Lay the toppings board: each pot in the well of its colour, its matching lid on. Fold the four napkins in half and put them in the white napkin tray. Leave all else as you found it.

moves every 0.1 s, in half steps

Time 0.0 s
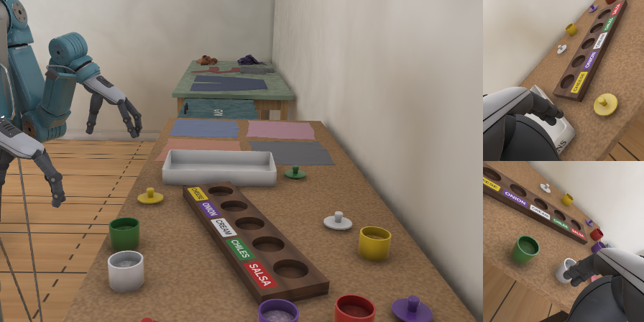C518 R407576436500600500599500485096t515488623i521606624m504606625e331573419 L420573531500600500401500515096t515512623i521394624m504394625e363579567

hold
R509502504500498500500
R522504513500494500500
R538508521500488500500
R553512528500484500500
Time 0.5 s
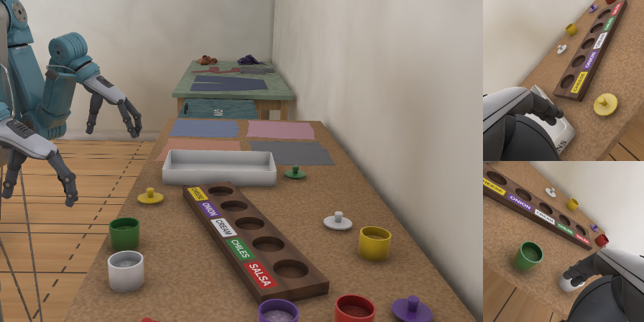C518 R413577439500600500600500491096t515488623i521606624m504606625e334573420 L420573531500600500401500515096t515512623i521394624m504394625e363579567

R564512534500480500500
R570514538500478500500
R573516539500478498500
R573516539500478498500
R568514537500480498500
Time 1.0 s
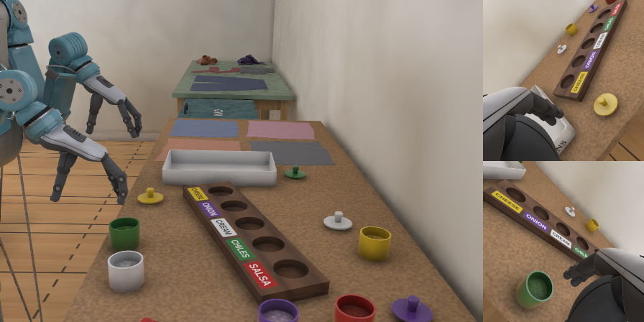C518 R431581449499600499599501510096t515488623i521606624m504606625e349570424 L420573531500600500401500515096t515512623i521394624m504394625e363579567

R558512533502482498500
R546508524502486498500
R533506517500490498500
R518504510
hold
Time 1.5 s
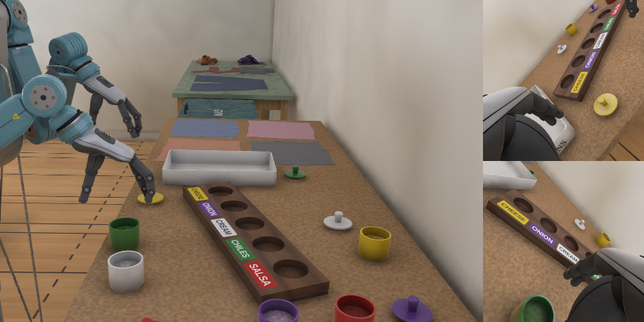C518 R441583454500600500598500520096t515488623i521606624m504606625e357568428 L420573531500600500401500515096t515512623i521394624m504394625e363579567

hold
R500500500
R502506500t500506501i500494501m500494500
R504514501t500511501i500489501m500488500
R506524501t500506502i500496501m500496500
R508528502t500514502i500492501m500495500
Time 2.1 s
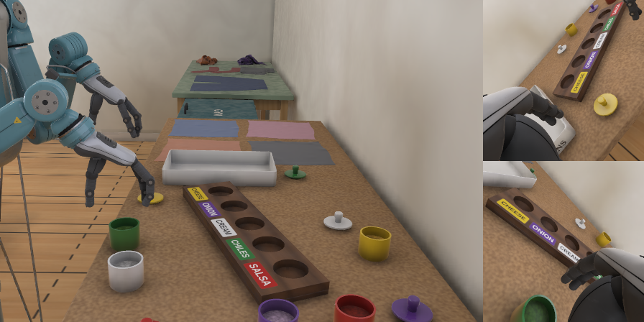C518 R442585454500600500598500519086t515496625i521597626m504598625e357569428 L420573531500600500401500515096t515512623i521394624m504394625e363579567

R507532504t500503500i500497500m500497500
R505536503t500507501i500495501
R506538501t500514500i500490501m500493500
R504536501t500497499i500501499m500499500
R502532500t500500499i500499500m500498500
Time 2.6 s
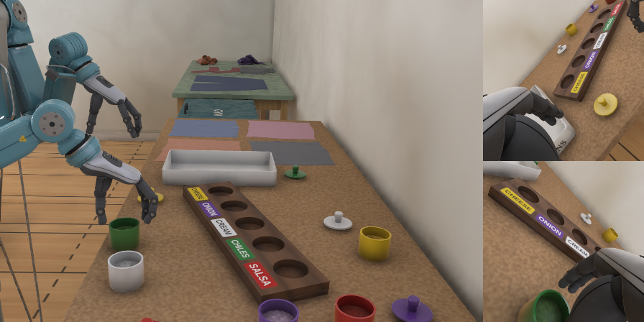C518 R443594454500600500598500519066t515509626i521588627m504592625e355570430 L420573531500600500401500515096t515512623i521394624m504394625e363579567

R500528500t500490498i500506498m500502500
R500520500i500503499
R500514500
Rm500501500
R500502500
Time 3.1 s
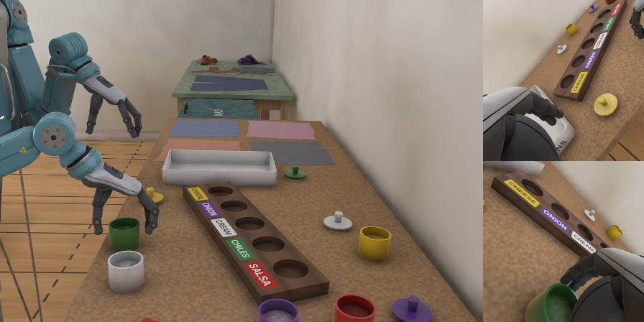C518 R443599454500600500598500519079t515500624i521594625m504594625e353571431 L420573531500600500401500515096t515512623i521394624m504394625e363579567

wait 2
Rt500506500i500494500m500495500
hold
Rt500506500i500494500m500495500
Rt500506500i500494500m500495500
Rt500505500i500494500m500495500
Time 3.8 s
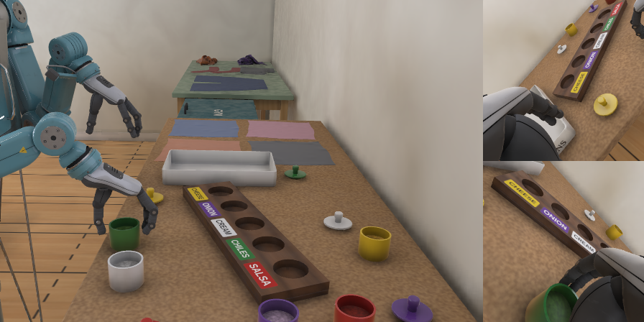C518 R443599454500600500598500519066t515506624i521586625m504588625e353571431 L420573531500600500401500515096t515512623i521394624m504394625e363579567

Rt500505500i500495500m500495500
Rt500505500i500495500m500495500
Rt500505500i500495500m500495500
Rt500504500i500500501m500495500
Rt500499500i500501500m500495500
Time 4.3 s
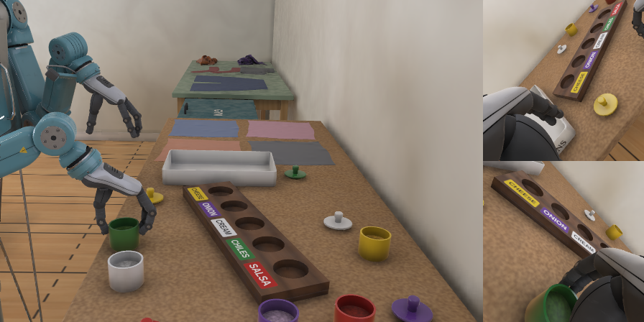C518 R443599454500600500598500519054t515512624i521581626m504581626e353571431 L420573531500600500401500515096t515512623i521394624m504394625e363579567

Rt500504500i500497500m500499500
Rt500510499i500493499m500498499
Rt501515499i500491499m500497499
Rm500496499
Rt501514498i499491499m500494499
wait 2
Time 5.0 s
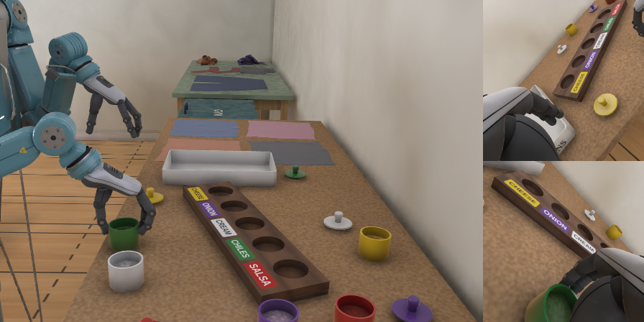C518 R443599454500600500598500519051t515514624i521579625m504580625e353571430 L420573531500600500401500515096t515512623i521394624m504394625e363579567

R500490500i500491499m500495499
R500478500
R500466498
R500458498
R502450500
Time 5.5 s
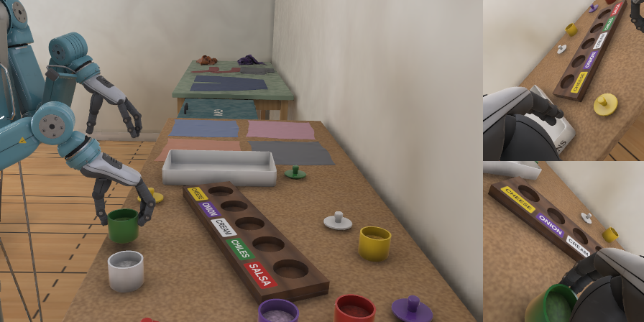C518 R443593454500600500598500519051t516514624i521579625m504580625e355570430 L420573531500600500401500515096t515512623i521394624m504394625e363579567

R500448500
R500452500
R500458500
R500470500
R500480500
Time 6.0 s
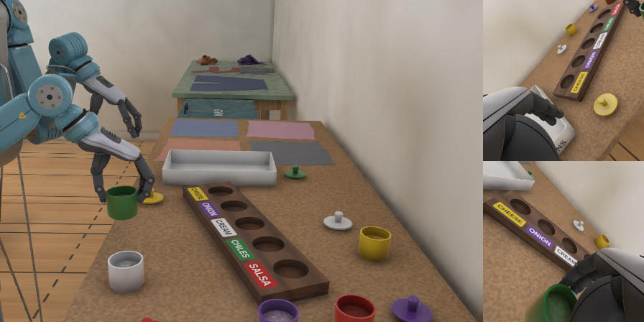C518 R443582454500600500598500519051t516514624i521579625m504580625e359567429 L420573531500600500401500515096t515512623i521394624m504394625e363579567

R500490500
hold
hold
Rt500513499 B501499501
B505495509
B514488524
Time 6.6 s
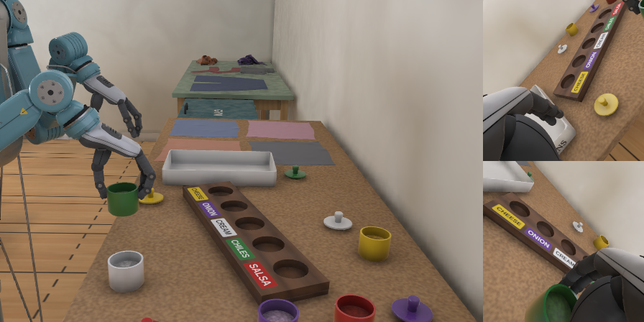C518 R444580455500600500598500520051t515513624i521579625m504580625e361567428 L420572531500600500401500514096t515512623i521394624m504394625e363579566

B525480541
B534474554
B539470562
B540469565
B538470563
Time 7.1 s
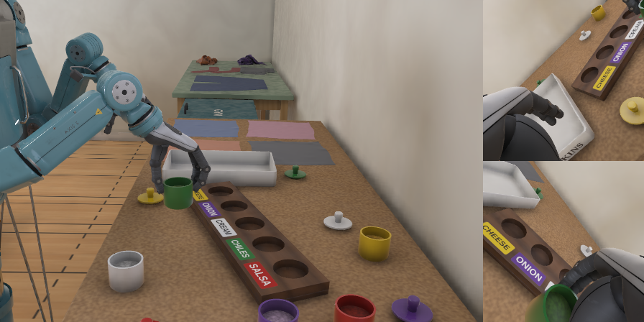C518 R472581466500600500592500540051t515513624i521579625m504580625e396567423 L432573536500600500400500494096t515512623i521394624m504394625e369579559

B533474555
B526480542
B516487526
hold
R496496501
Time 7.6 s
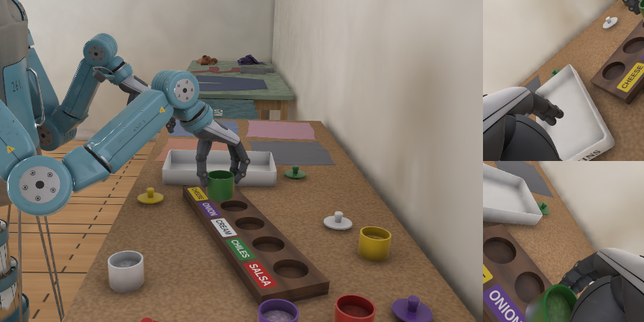C518 R489581476500600500585500552051t515513624i521579625m504580625e419567423 L440573540500600500402500480096t515512623i521394624m504394625e374579554

hold
hold
hold
hold
hold
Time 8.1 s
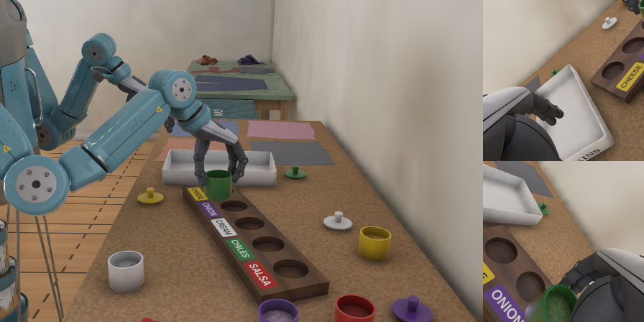C518 R488581476500600500586500552051t515513624i521579625m504580625e418567423 L439573540500600500402500480096t515512623i521394624m504394625e373579554

R508500492500502500500
R519504480500504500500
R528504467500506500500
R535506461500508500500
R541506454500508500500
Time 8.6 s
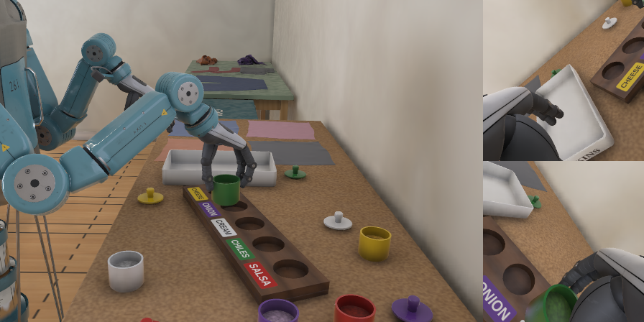C518 R493582470500600500588500548051t515513624i521579625m504580625e419565421 L439573540500600500402500480096t515512623i521394624m504394625e373579554

R544508450500508500500
R544508450500510500500
R544508450500510500500
R546506449498510498500
R544506450498510498500
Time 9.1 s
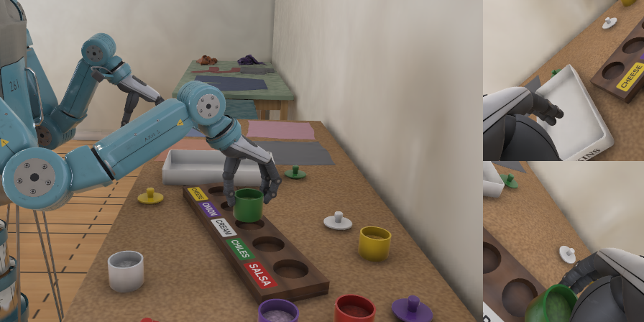C518 R504584457500600500591500541051t515513624i521579625m504580625e422562418 L439573540500600500402500480096t515512623i521394624m504394625e373579554

R538506455500510500500
R533506462500508500500
R524504473
R516502481
R508500492500502500500
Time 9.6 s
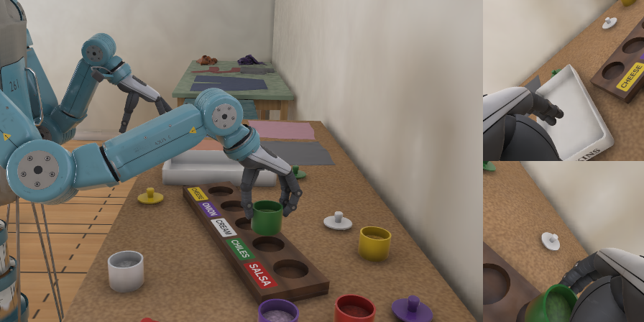C518 R512585448500600500593500536051t515513624i521579625m504580625e425558417 L439573540500600500402500480096t515512623i521394624m504394625e373579554

hold
hold
hold
hold
R500502500
R502506500
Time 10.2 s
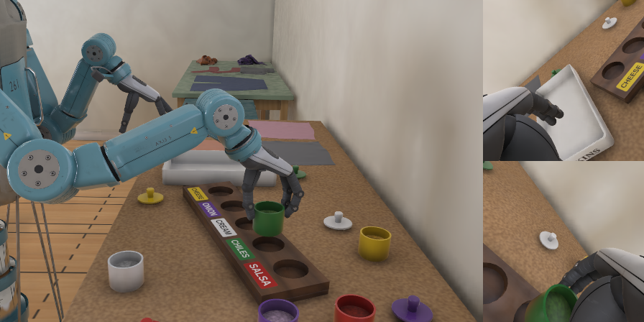C518 R512586447500600500594500535051t515513624i521579625m504580625e425558417 L439573540500600500402500480096t515512623i521394624m504394625e373579554

R502512500
R502514502
R502516502
R502516500
R500514500
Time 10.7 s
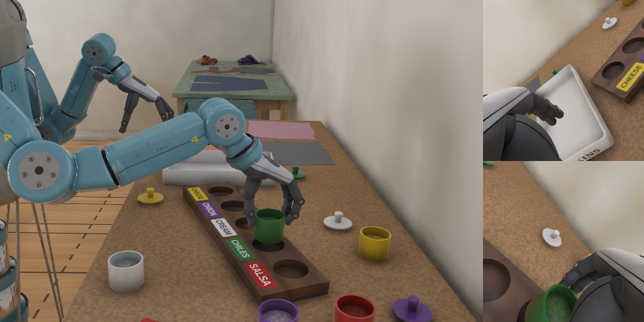C518 R513590448500600500594500535051t515513624i521579625m504580625e425559418 L439573540500600500402500480096t515512623i521394624m504394625e373579554

R500512500
R500510500
R500506500
hold
R500500500
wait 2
R500502500
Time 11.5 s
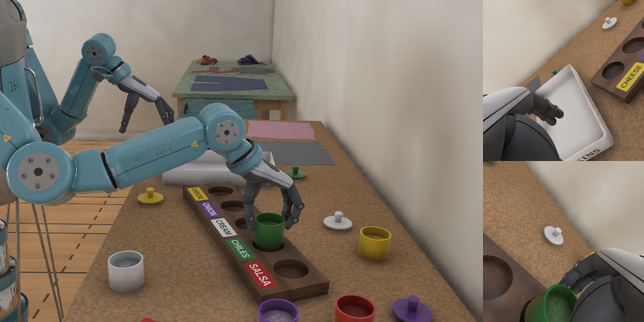C518 R513592448500600500594500535051t515513624i521579625m504580625e424559418 L439573540500600500402500480096t515512623i521394624m504394625e373579554

R500506500
R500510500
R500510500
R500512500
R500512500
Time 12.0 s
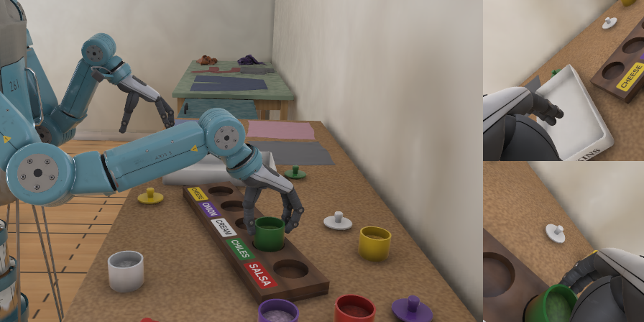C518 R513594448500600500594500535051t515513624i521579625m504580625e424560418 L439573540500600500402500480096t515512623i521394624m504394625e373579554

R500512500
R500510500t499514498i499491499m501495499
R500508500
R500504500
hold
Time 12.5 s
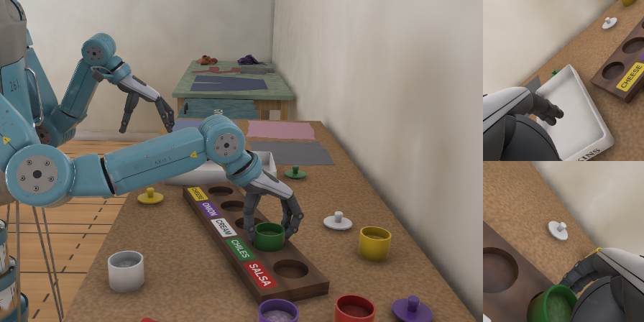C518 R513597447500600500594500535051t514514624i521579625m504580625e423561418 L439573540500600500402500480096t515512623i521394624m504394625e373579554

hold
R500500500t501507500i500496500m500497500
Rt501500500i500499500m500499500
Rt500499500i500501500m500501500
Rt500499500i500502500m500502500
Rt500498500i500502500m500503500
Rt500498500i500503500m500503500
Rt500492500i500508500m500508500
Rt501489500i500512500m500511500
hold
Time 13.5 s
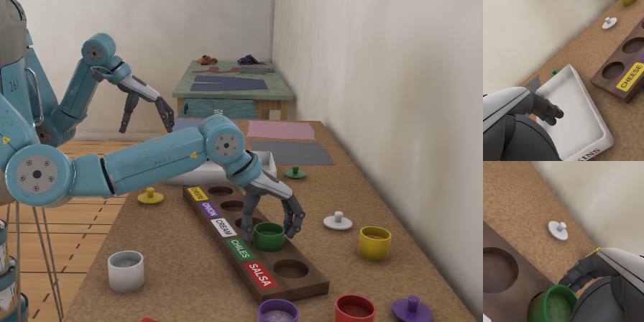C518 R513597447500600500594500535070t514504625i521589626m504590626e423561418 L439573540500600500402500480096t515512623i521394624m504394625e373579554

hold
hold
hold
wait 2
R500484500
R500466500
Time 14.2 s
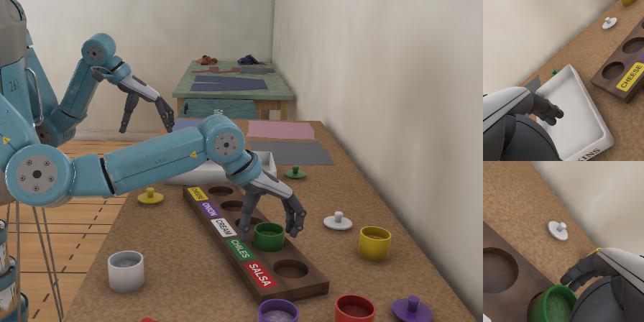C518 R513596448500600500594500535080t515499624i521594626m504594626e423560418 L439573540500600500402500480096t515512623i521394624m504394625e373579554

R498448500
R491440496
R474446488500502500500
R455460480500506500500
R437480470500508500500
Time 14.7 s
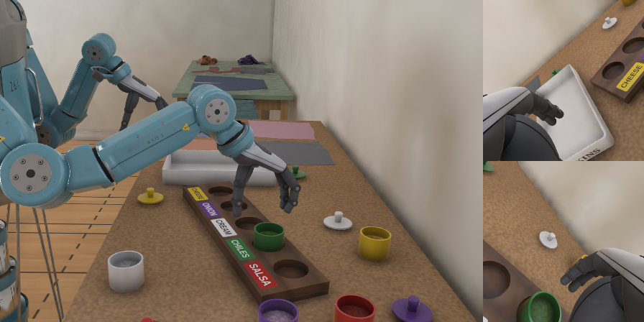C518 R508583445500600500594500533080t515499624i521594626m504594626e422560414 L439573540500600500402500480096t515512623i521394624m504394625e373579554

R426492465500510500500
R420498464500510502500
R418498464500510502500
R418498462500510502500
R418500462500510502500
